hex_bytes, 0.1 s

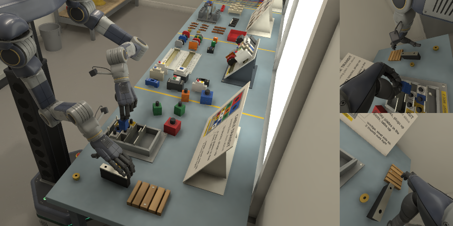R -170 863 733, -4 100 -8, 91 0 -41, 96, tips 15 -36 106, 21 130 107, 4 130 108, -12 131 105, -31 124 85. L -152 794 945, 0 100 1, -37 0 93, 5, tips 15 -37 124, 24 -59 126, 6 -56 125, -10 -41 57, -22 -41 51. Base. Camera 960, 3 63 77, 100 -5 0

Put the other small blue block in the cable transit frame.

8008008008008008000008008008008008008008008008008008008008008008008317E682B7F97FD7F0FFF800800800800800800800800800800800800800800800800800800
